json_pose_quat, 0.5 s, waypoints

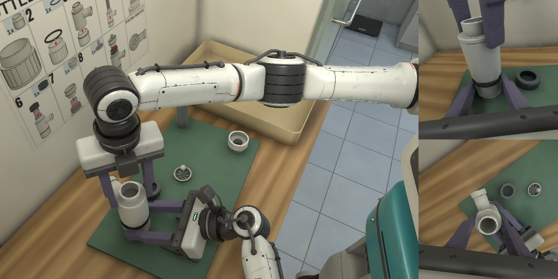R 596 -44 138, 1 0 -100, -83 -56 0, 59. L 593 -44 31, 91 -6 -42, -6 -100 0, 58. Base. Camera 423 278 711, 7 -65 -75, -98 -18 7
{"right": {"position": [0.596, -0.044, 0.138], "rotation": [0.000, 0.883, -0.470, 0.003], "gripper": 0.059}, "left": {"position": [0.593, -0.044, 0.031], "rotation": [0.016, 0.842, -0.027, 0.539], "gripper": 0.058}, "base": [0.000, 0.000, 0.000]}

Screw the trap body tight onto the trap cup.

{"right": {"position": [0.596, -0.044, 0.136], "rotation": [-0.001, 0.537, -0.843, 0.001], "gripper": 0.052}, "left": {"position": [0.593, -0.045, 0.031], "rotation": [0.018, 0.842, -0.028, 0.539], "gripper": 0.048}, "base": [0.001, 0.000, -0.001]}
